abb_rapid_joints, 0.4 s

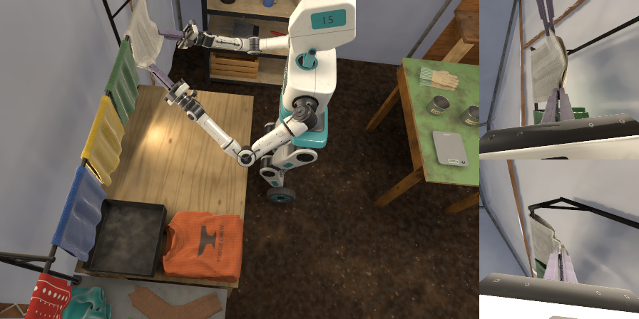R joints 58 14 -35 75 -36 3 -28, 739 -35 1260, 72 51 47, 54 3 -84, 6. L joints 54 32 -35 84 -131 -2 -103, 726 165 1256, 77 -43 47, 53 3 -85, 5. Torso joints 336. Base. Camera 293 1076 2304, 1 -46 -89, -99 -13 6
T_ROB_R: MoveAbsJ [58.0,13.6,-35.2,74.6,-35.9,2.6,-27.8], vmax, fine, tool0;
T_ROB_R: g_MoveTo 5.7;
T_ROB_L: MoveAbsJ [53.9,31.6,-34.9,84.5,-130.6,-2.1,-103.1], vmax, fine, tool0;
T_ROB_L: g_MoveTo 5.1;
Set_torso [336.3];
Set_base [0.0,0.0,0.0];

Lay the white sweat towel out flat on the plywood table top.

T_ROB_R: MoveAbsJ [63.2,22.4,-47.1,82.7,-28.4,-8.3,-21.0], vmax, fine, tool0;
T_ROB_R: g_MoveTo 6.9;
T_ROB_L: MoveAbsJ [49.6,27.7,-24.7,91.2,-133.2,10.8,-104.2], vmax, fine, tool0;
T_ROB_L: g_MoveTo 6.9;
Set_base [-0.1,0.0,0.0];
